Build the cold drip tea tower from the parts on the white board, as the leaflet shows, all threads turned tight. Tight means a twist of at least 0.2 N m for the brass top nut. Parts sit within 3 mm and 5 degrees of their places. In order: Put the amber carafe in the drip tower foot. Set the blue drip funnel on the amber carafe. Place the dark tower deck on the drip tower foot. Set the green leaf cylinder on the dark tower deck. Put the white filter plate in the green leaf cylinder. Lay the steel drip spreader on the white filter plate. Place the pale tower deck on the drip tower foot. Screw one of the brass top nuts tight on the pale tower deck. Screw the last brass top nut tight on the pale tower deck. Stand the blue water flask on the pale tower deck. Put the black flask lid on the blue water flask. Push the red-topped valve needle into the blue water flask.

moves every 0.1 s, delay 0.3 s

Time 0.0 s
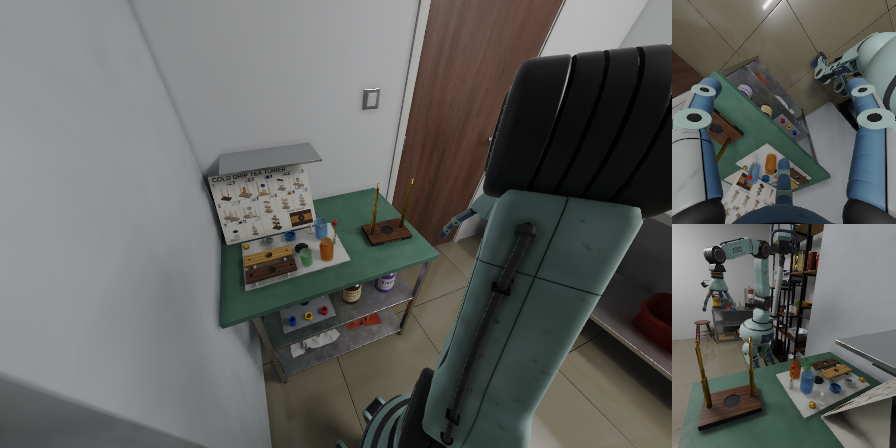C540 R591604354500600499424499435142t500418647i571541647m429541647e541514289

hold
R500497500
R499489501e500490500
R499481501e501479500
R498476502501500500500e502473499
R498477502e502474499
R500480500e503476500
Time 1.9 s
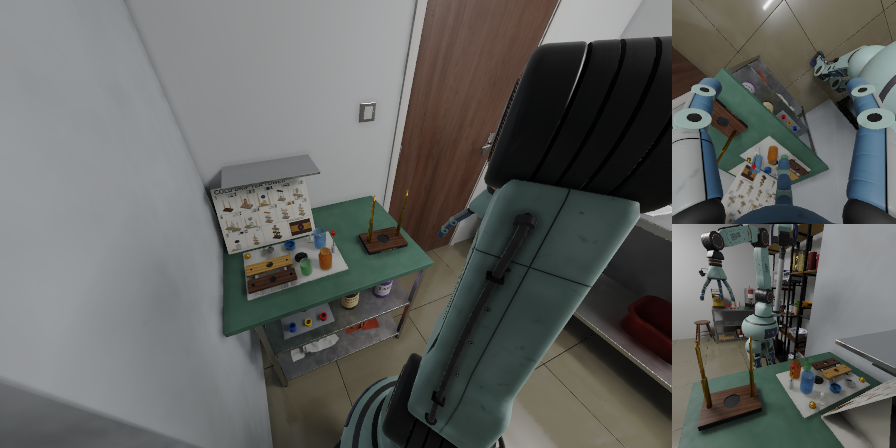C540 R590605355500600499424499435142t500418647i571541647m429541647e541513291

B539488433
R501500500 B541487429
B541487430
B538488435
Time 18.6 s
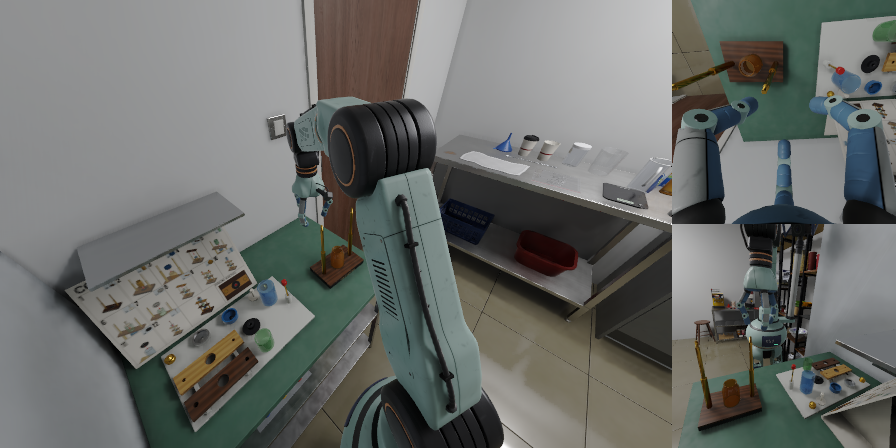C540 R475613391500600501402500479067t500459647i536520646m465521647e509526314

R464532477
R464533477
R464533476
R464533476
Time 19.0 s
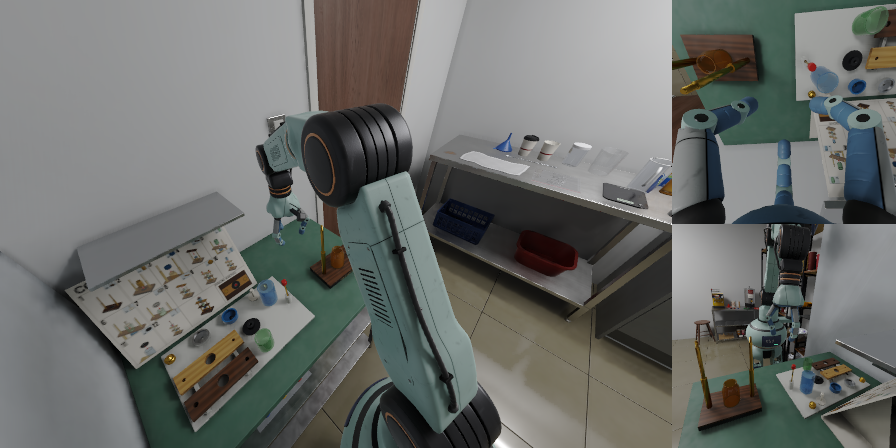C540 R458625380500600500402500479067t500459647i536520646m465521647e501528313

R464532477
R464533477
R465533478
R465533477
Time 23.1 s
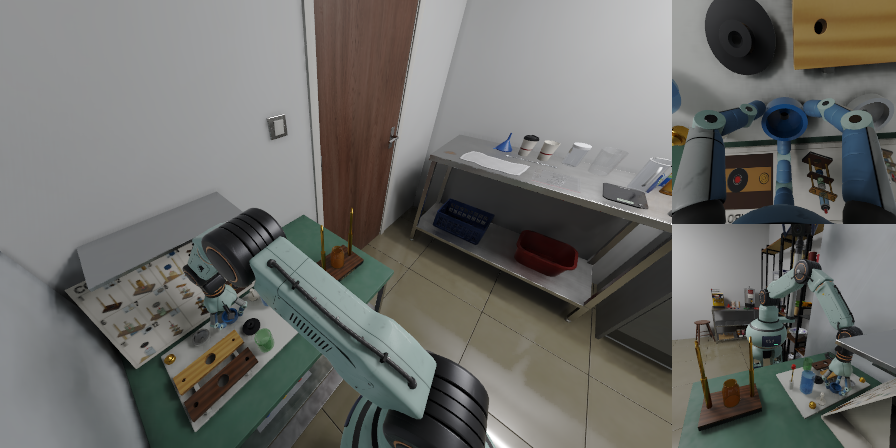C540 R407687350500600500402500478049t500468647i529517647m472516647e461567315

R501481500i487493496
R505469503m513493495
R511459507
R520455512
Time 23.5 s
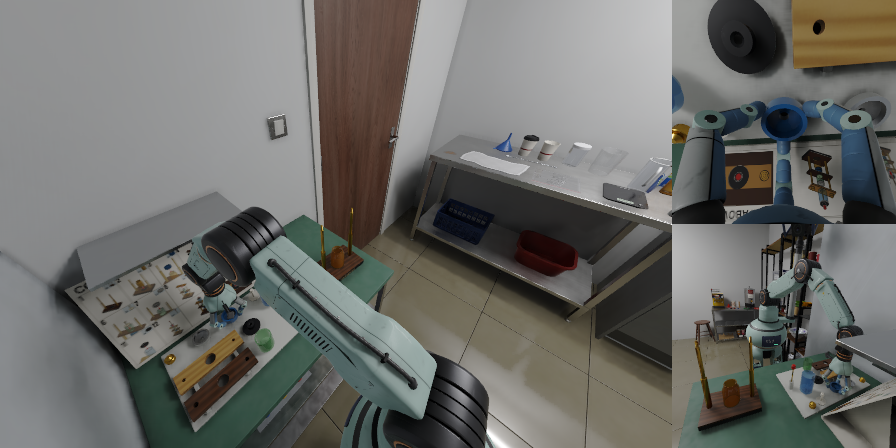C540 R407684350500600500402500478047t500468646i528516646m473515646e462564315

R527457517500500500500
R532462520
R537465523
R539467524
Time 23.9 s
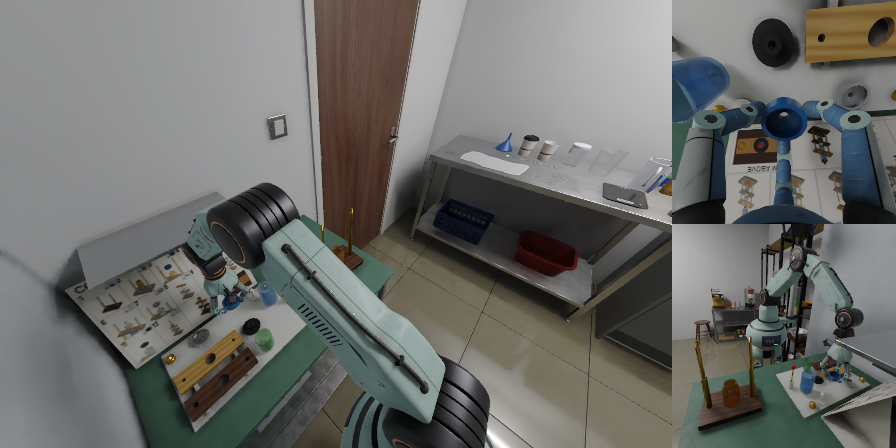C540 R415666355499600500402499478047t500469646i528516646m473515646e471551314

R539469525
R538470525
R539469525501500499500
R539469524
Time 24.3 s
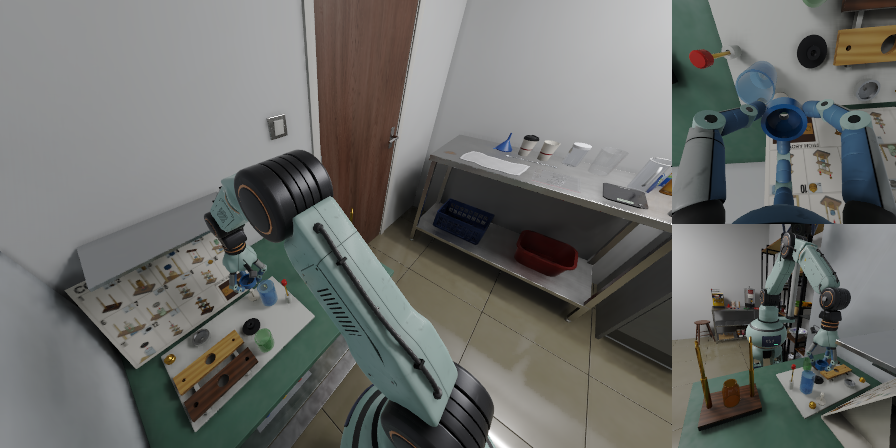C540 R431651365499600500402499478047t500469646i528516646m473515646e483540315

R539469524
R539469525
R539469525
R539469524
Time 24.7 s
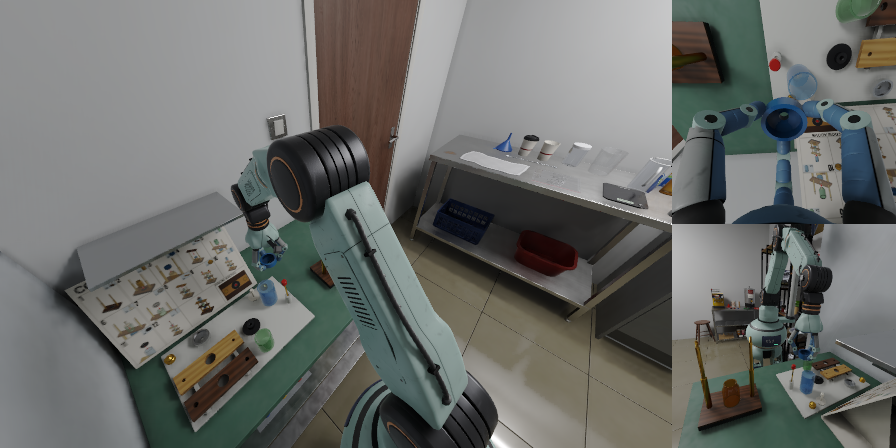C540 R449638375499600501402500478047t500469646i528516646m473515646e495532315

R539469524
R538470524
R538469525
R540472525
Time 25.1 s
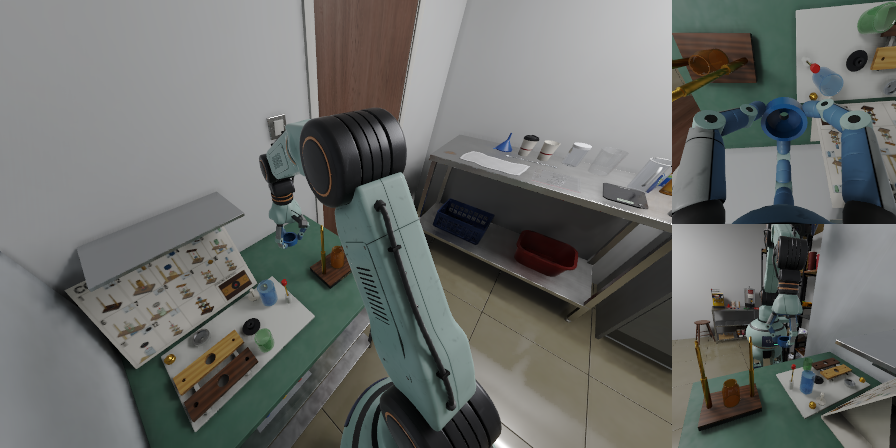C540 R466624385499600500402500478047t500469646i528516646m473515646e505528315

R542476526
R542485526
R542496527
R537513524
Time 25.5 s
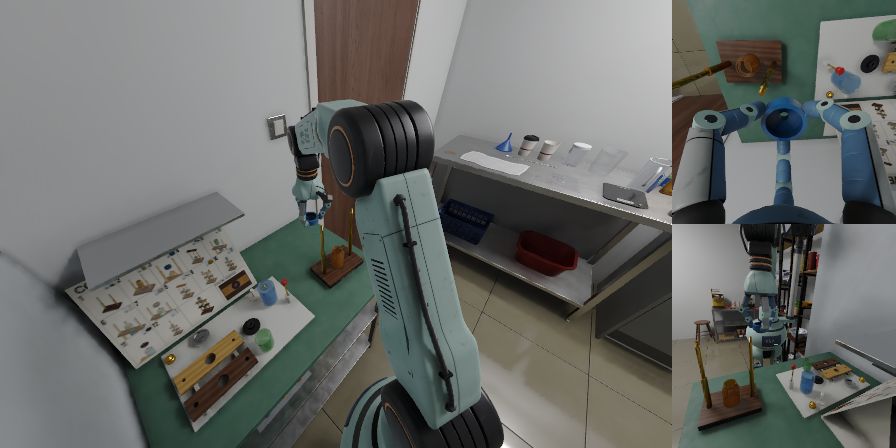C540 R484612396499600500402500478047t500469646i528516646m473515646e512527317

R529532519
R518546512
R508552506
R503554502
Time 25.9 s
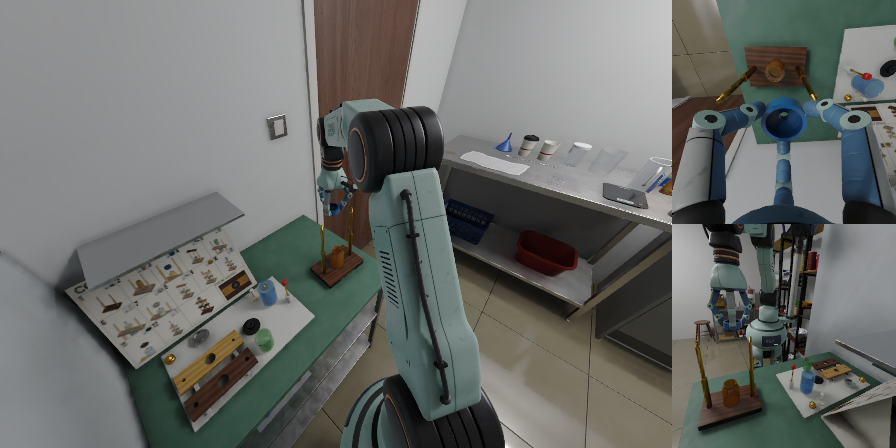C540 R500617406499600500402499478047t500469646i528516646m473515646e517531324

R500555500
R499552500t500510497i488492496m513494496
R500549500
R500538501
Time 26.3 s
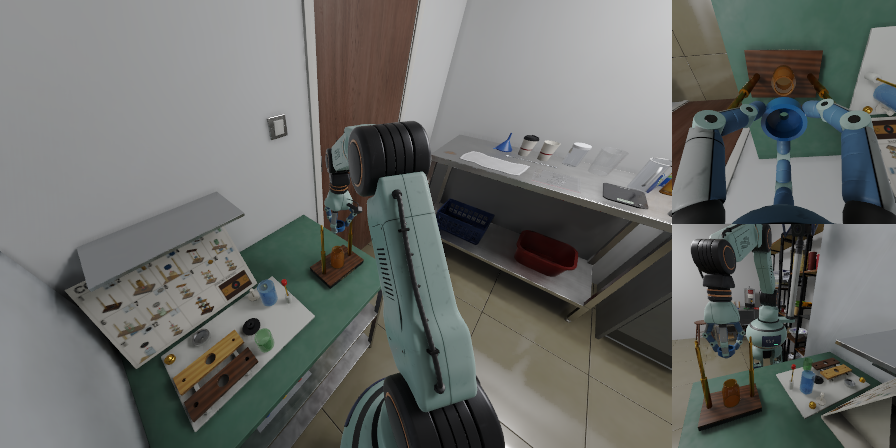C540 R502640408500600500402500478047t500469646i528516646m473515646e517538332

R500525500
R500514499
R500506499
R500503500
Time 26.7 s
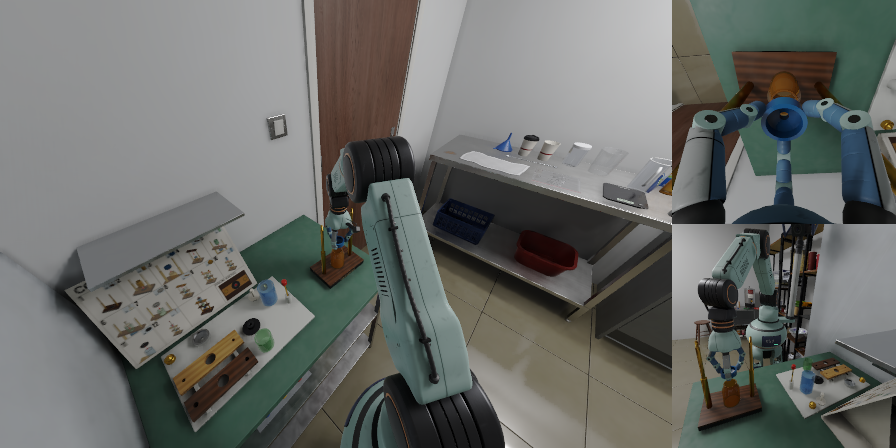C540 R502657408500600500402500478047t500469646i528516646m474515646e515545338

hold
hold
hold
hold
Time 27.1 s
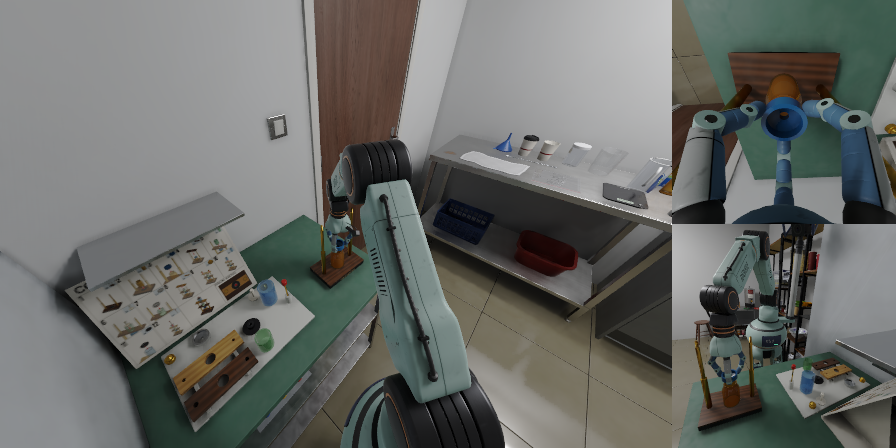C540 R502659408500600500402500478047t500469646i528516646m474515646e515546339

hold
R499501501
R499503501
R499505501
R500505500
R500506500
R500506500i487493495
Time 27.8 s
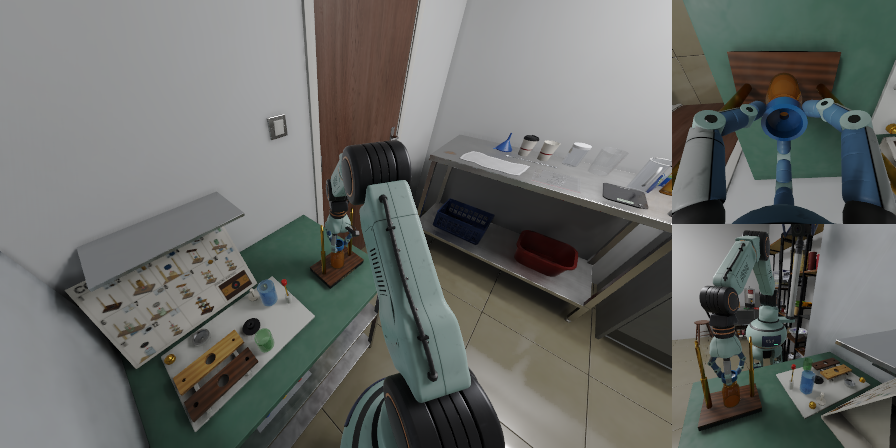C540 R502660408500600500402500478047t500469646i528516646m474515646e515547339

R500505500
R500505500
R500505500
R500503500
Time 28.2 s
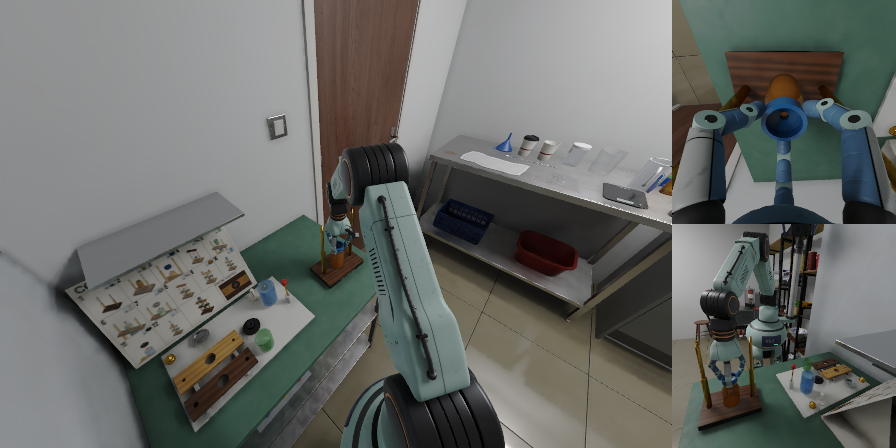C540 R501663408500600500402500478047t500469646i528516646m474515646e515548340

R500501500
hold
hold
Rt500505499i494497498m507497498
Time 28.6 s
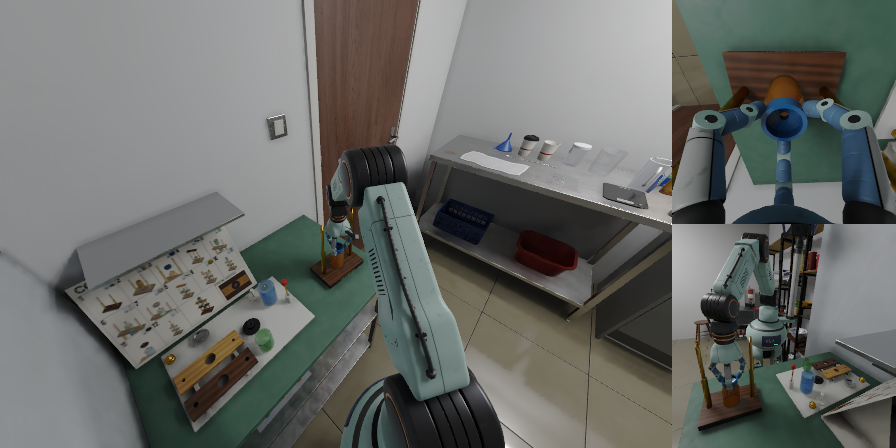C540 R501664408500600500402500478047t500469646i528516646m473515646e515549341

Rt500501500i500500501m501500500
R500499500t500498500i502501500m498501500
Rt500496500i503502500m496502500
Rt500489500i509505500m490506500
Rt500478500i518511500m480511500
R500499500t500482500i515509500m483510500
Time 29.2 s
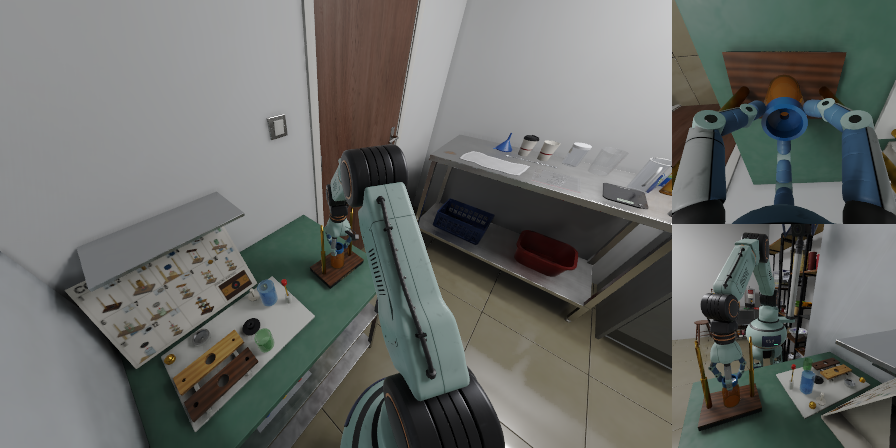C540 R502664408500600500402500478051t500467646i530517646m472516647e515549341

R501490499
R503478497
R510469489m499501500
R518465480
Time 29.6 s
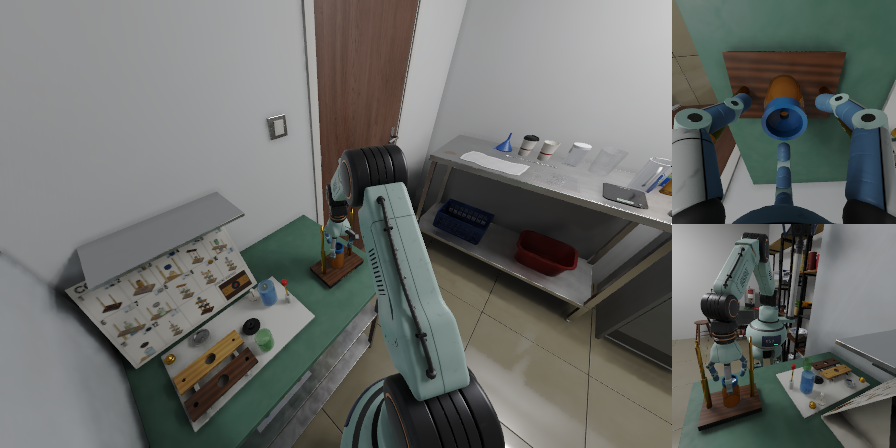C540 R502664408500600500402500478090t500446647i545526647m454526647e515548340

R526474470
R531487463i501500500
R524497460500502500500
R511502459500505500500
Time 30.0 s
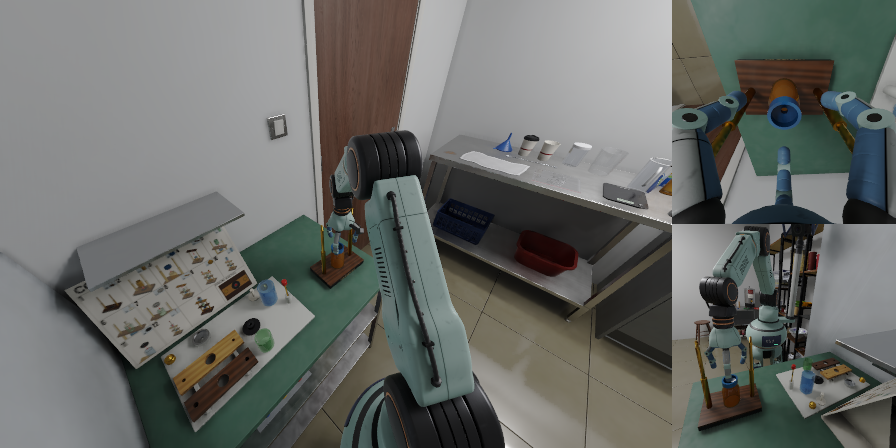C540 R507651402500600501402500478094t500445646i547527646m452528647e519536330

R490506460499507499500
R471508461499510499500
R461509463499511500500
R458510464499511501500
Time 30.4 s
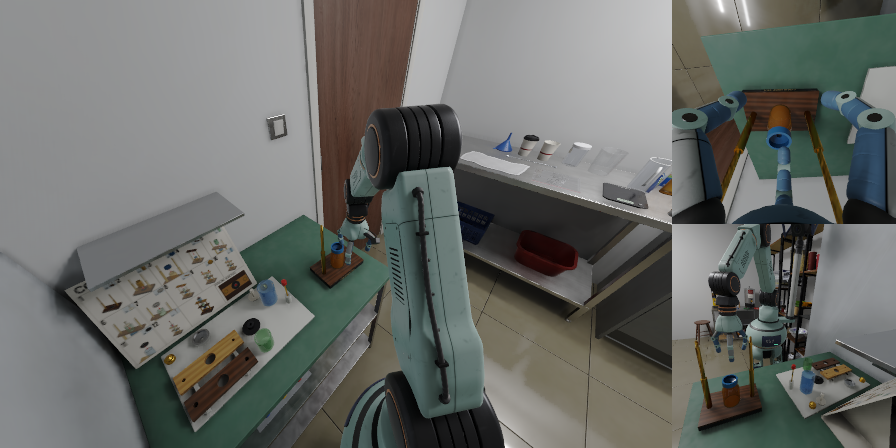C540 R514650384499600501401499483094t500445646i548527646m452528647e521527319

R459510465499511500500
R458509466499511500500
R457509466499512501500
R458510465499512501500
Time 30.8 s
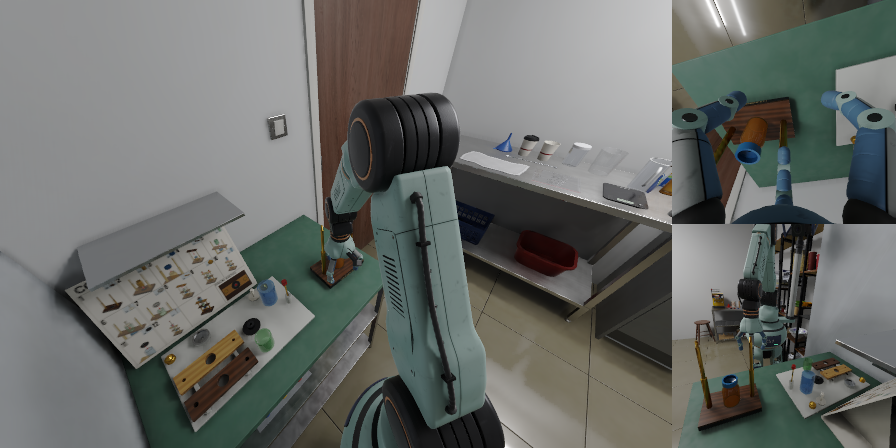C540 R498654368500600501400500499094t500445646i548527646m452528647e513524313

R458510465500512501500
R458510465500511501500
R458510465499511501500
R457510465499512501500
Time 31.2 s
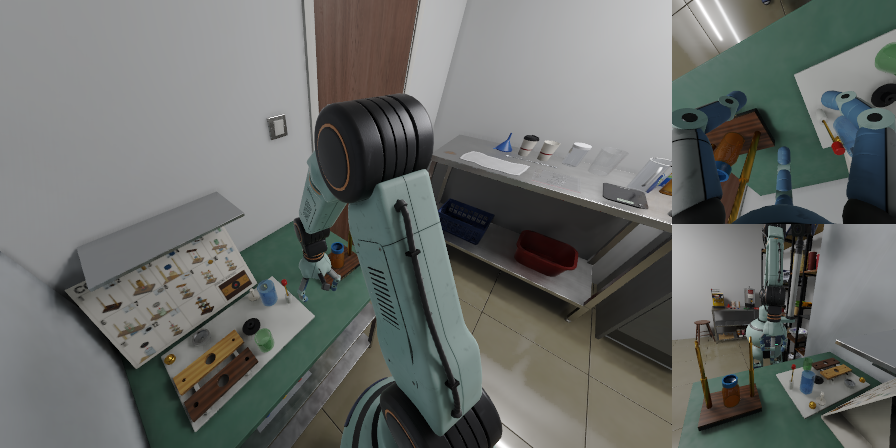C540 R479658353501600501401500517094t500445646i548527646m452528647e504525309

R458509466499512501500
R458509465499511501500
R458509465499511501500
R458510465499511501500
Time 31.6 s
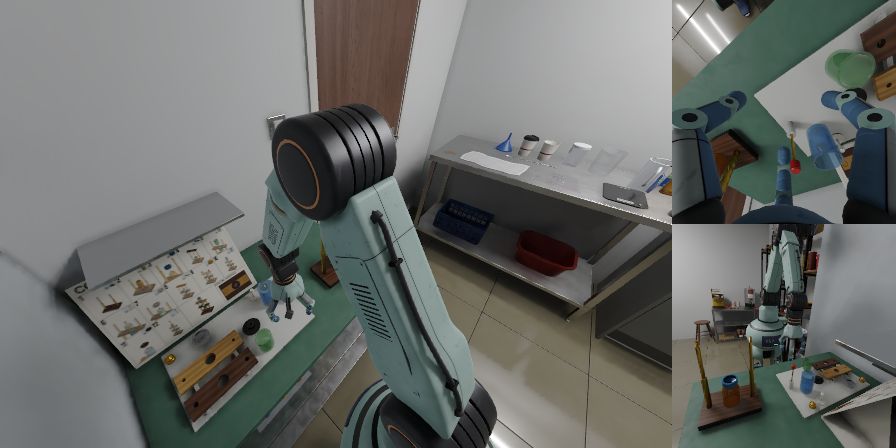C540 R461662338500600501406500534094t500445646i548527646m452528647e493527304

R457510465499512501500
R458510466500512501500
R459510466500511500500
R459511466499511500500
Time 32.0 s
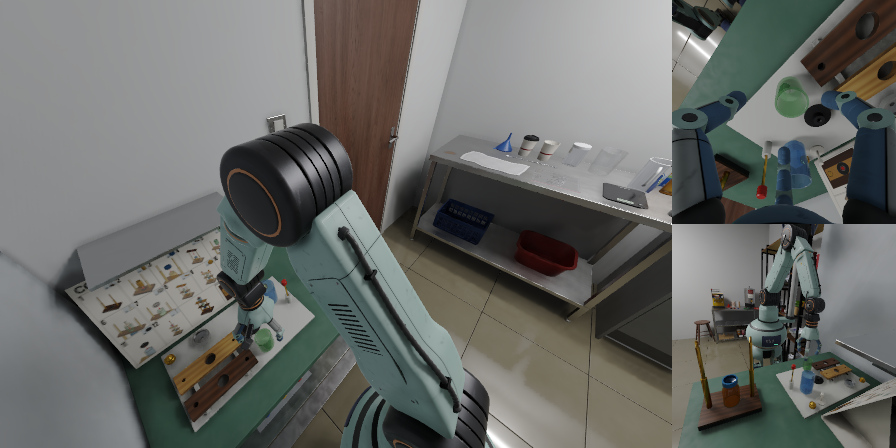C540 R442666323500600501413500550094t500445646i548527646m452528647e481531298

R464516470499510501500
R470520475499508501500
R482519485499505501500
R492515494500502501500
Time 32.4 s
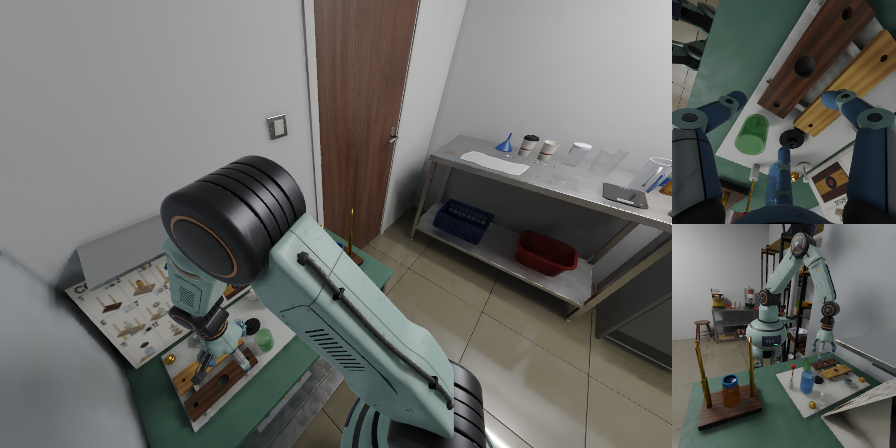C540 R424671309501600501423500564094t500445646i548527646m452528647e470539292

R498509499
R500505499
hold
R500501500
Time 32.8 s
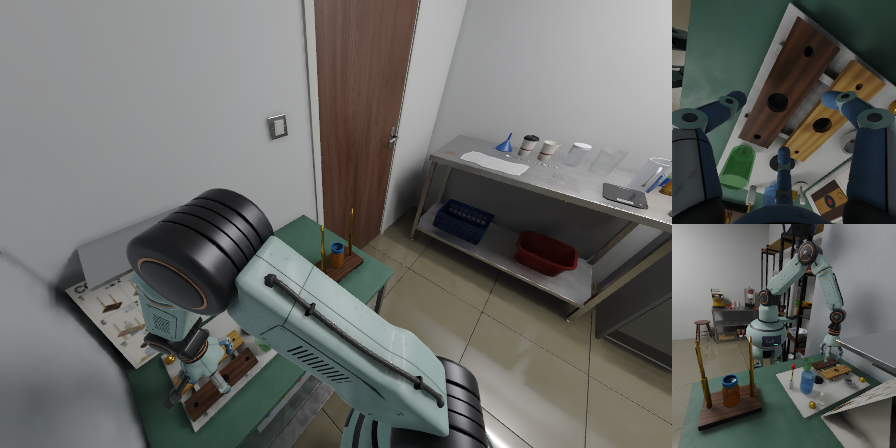C540 R417678303500600501427500569094t500445646i548527646m452528647e464544291

hold
hold
R499509502
R499518503
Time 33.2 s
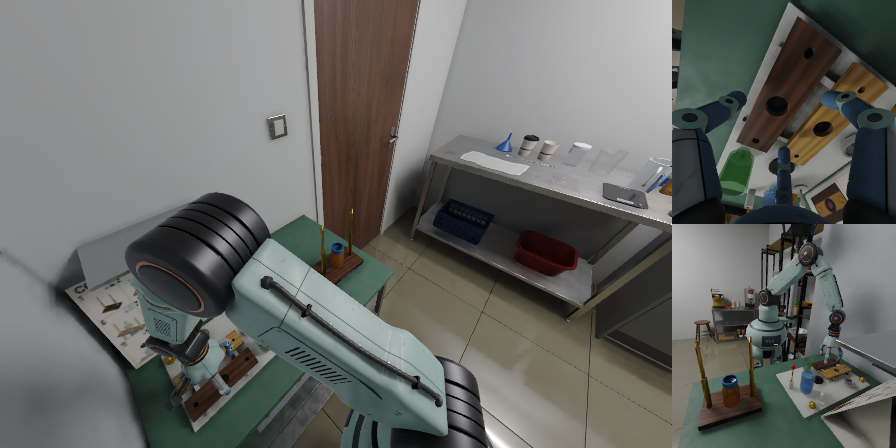C540 R417679303500600501427500568094t500445646i548527646m452528647e464545291

R500519503499500500500
R500513501
R500507500
R500504500
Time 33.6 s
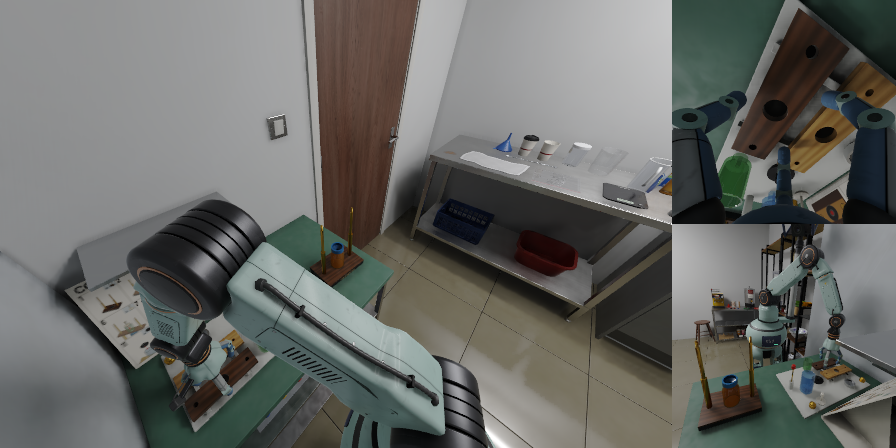C540 R417685304500600500427500568094t500445646i548527646m452528647e461549292

hold
hold
hold
Rt500505500i495497500m504498500
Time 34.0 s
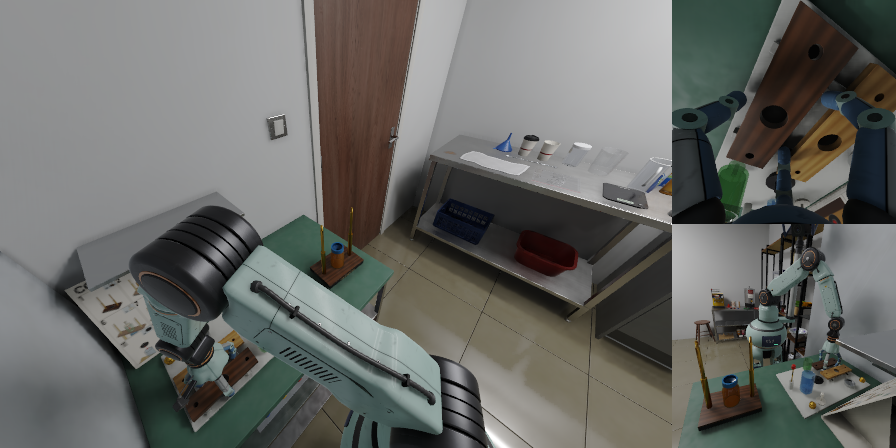C540 R417687304500600500427500568094t500445646i548527646m452528647e460550293

hold
Rm504497500
Rt500505500i495498500m504497500
Ri495498500m504497500
Rt500505500i496498500m504498500
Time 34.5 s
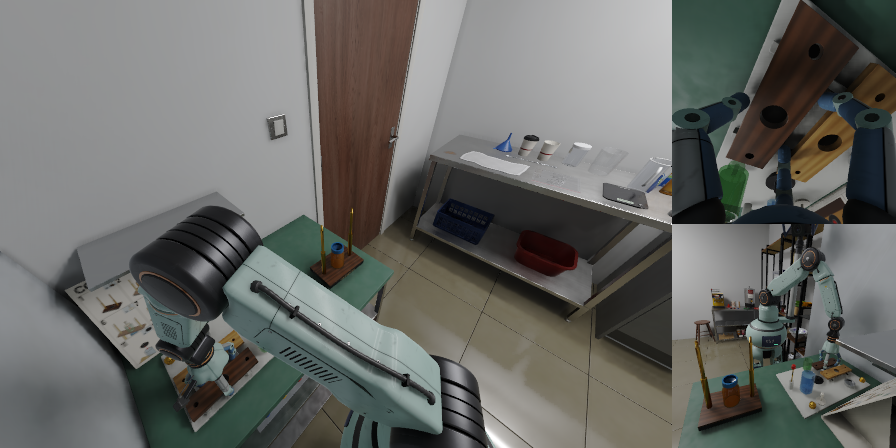C540 R417687304500600500427500568085t500450646i543525646m456526647e460550293

Rt500499500i500499500m504498500
Rt500499500i501500500m504497500
Rm504497500
Rm504497500
Rt500502500i498499500m501499499
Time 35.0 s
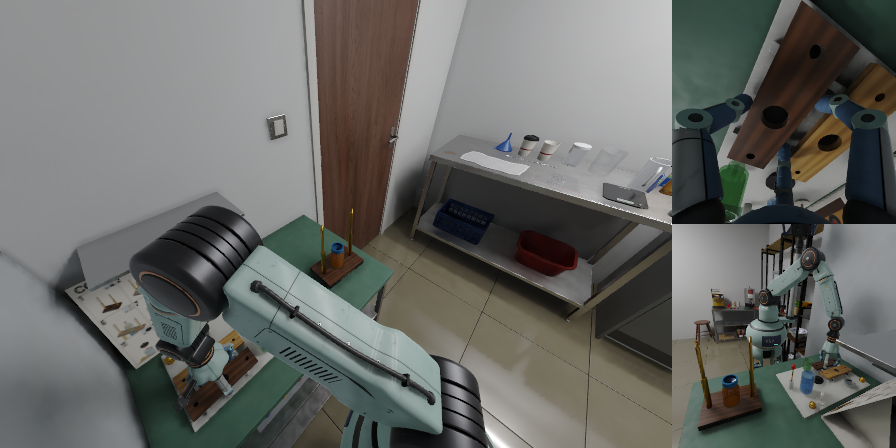C540 R417687304500600500427500568078t500451647i540524646m461523647e460550293

Rt500506500i494496500m505496499
Rt500510499i489493499m509494498
Rt500510499i489493498m510493498
R500493500t500512498i491492498m510492498
R500482500t500513498i494493498m508491498
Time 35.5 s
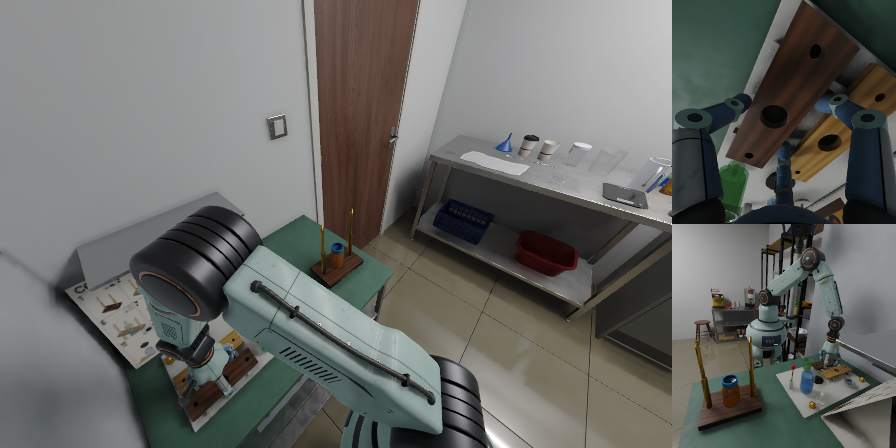C540 R417687304500600500427500568074t500452647i538523647m463522647e460550293

R501468501t500512498i496493499m505491498
R503456503
R509451508
R516452514500501500500i497492498m504490498
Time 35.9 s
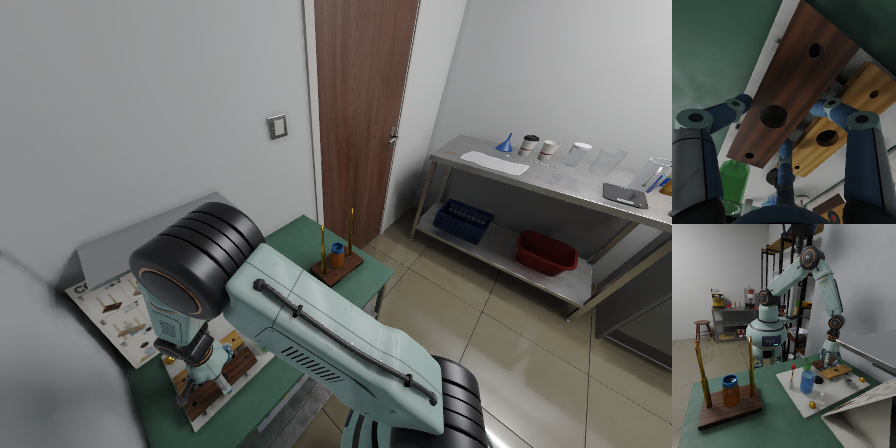C540 R417682304500600500427500568068t500452647i533522646m468521646e464545292

R523458522
R529467528
R534474532500501499500i498492499m503490498
R537478535
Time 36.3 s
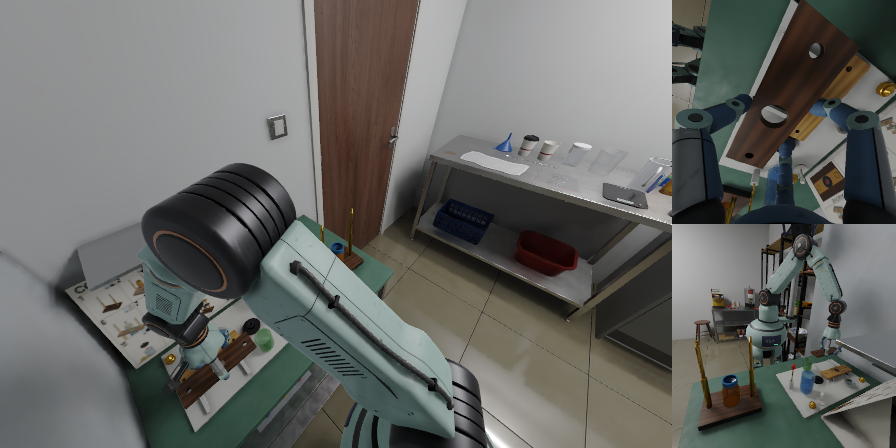C540 R422662309499600500428499569068t500452647i533521646m468521646e478531291

R538481536
R537482536i499492500m502490499
R538482536501501499500
R538482536
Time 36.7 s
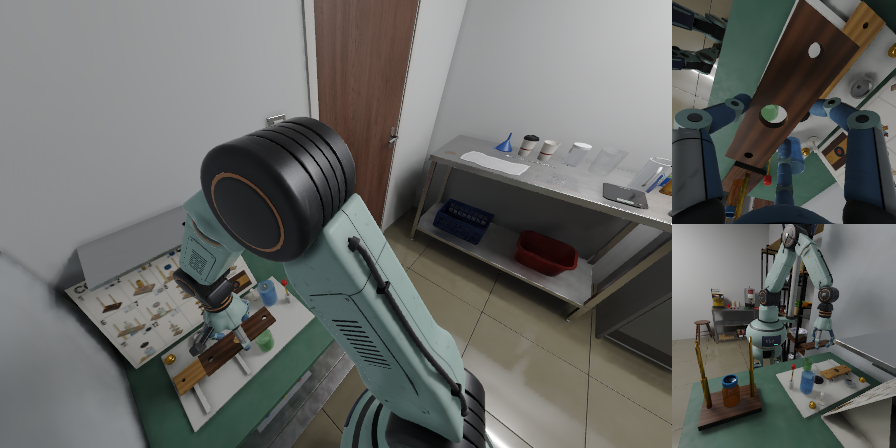C540 R437650323499600500428500570068t500451647i533520646m468520646e491524294

R538482536500501499500
R538481536500501499500
R537482536501501500500
R537482536501501500500
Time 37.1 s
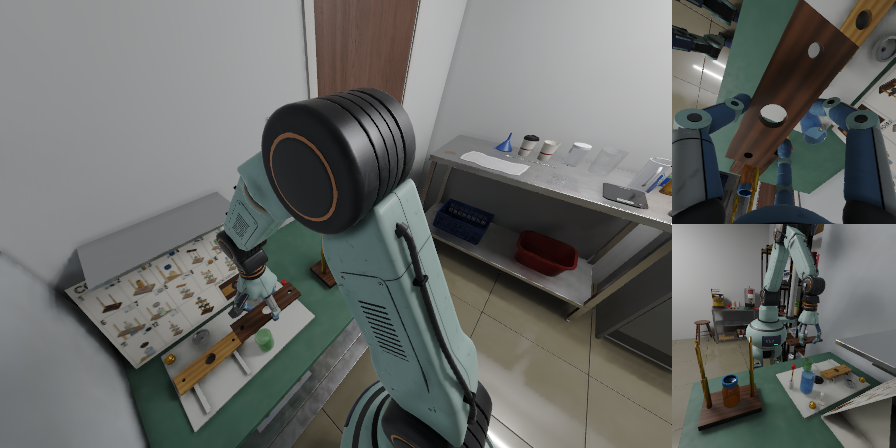C540 R454643338499600500429500570068t500451647i533520646m467520646e503520296

R538482536
R538482536501501499500
R538482536
R537481536500501499500
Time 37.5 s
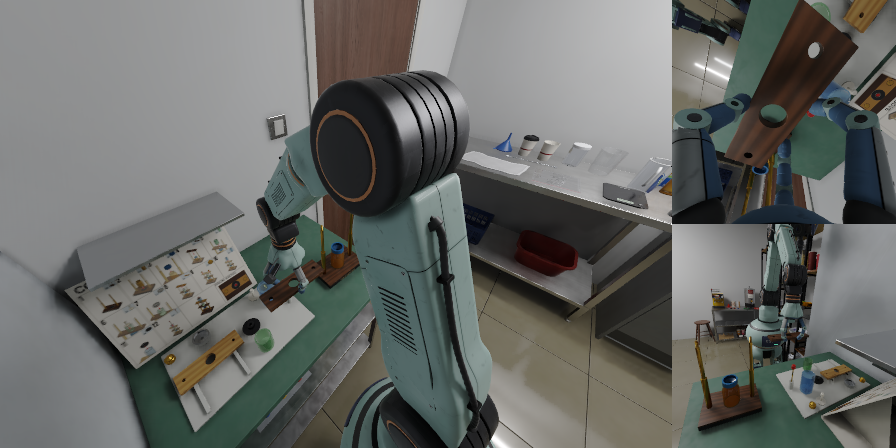C540 R471634353499600500430499571068t500451646i533520646m467520646e511517298

R537482536500501499500
R538482536
R538482535501501499500
R538482535
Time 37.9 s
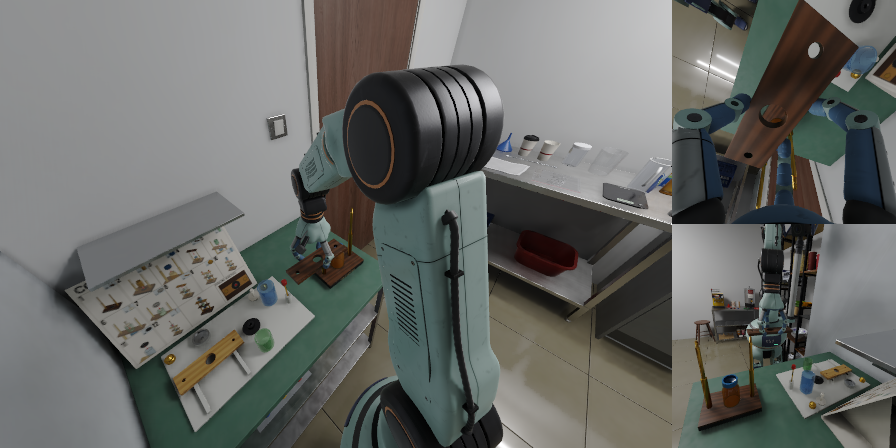C540 R488626368499600500431500572068t500451646i533520646m467520646e517518301

R536484534
R533487532500501499500
R526493524
R515501514
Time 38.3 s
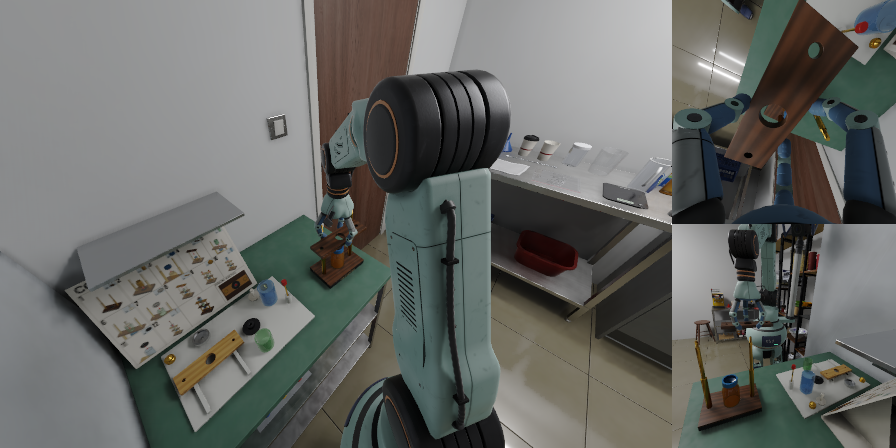C540 R504618383499600500432500573068t500451646i533520646m467520646e521520307

R507504506
R502503503
hold
R500501501
